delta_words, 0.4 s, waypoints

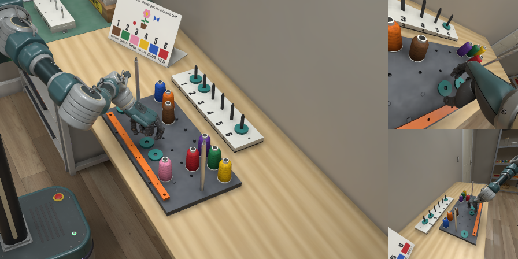R -131 1271 1402, -1 100 0, 98 1 -20, 58, tips 15 10 124, 23 83 125, 6 83 125, -10 40 66, -22 40 59. Base. Camera 2140, 2 67 75, 100 -2 0

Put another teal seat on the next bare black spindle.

R down 35 tipaway 0t500500500i500500500m500500500r500500499l501500499 B500500500
